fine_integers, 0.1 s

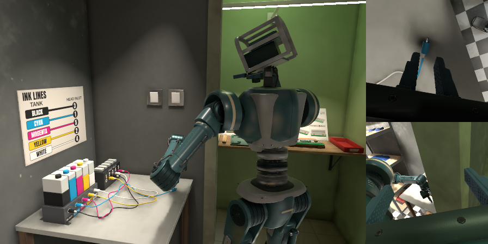R 355 -125 564, -2 99 -14, 100 2 0, 110. L 297 300 71, 21 -3 -98, -95 -25 -20, 24. Base. Camera -764 759 570, 89 -42 -18, -43 -90 1
35483,-12506,56392,-12971,-13269,-11233,11000,29726,30021,7126,-23783,18573,-2835,2361,0,0,0

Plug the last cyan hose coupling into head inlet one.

35476,-12470,56410,-12970,-13271,-11229,11000,30206,30773,5871,-24370,19643,-3690,2361,3,7,-1
